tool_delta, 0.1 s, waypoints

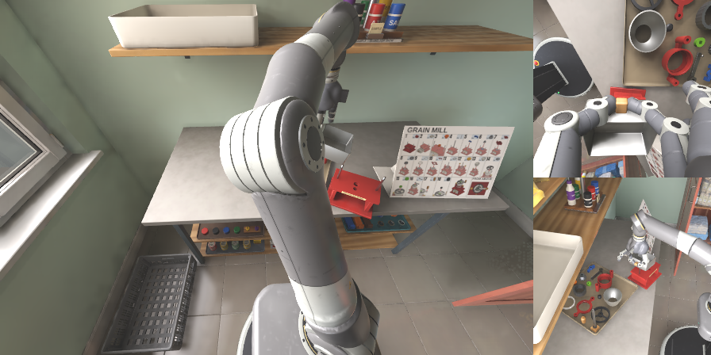R 167 372 547, 4 100 2, 39 -3 92, 11, tips 0 -19 175, 30 94 177, 0 15 177, -30 107 171. Base. Camera 1503, 0 73 68, 100 0 0

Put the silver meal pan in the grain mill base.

R490488500499500483489t500521490i500501500m500468483r500502499 B500500500
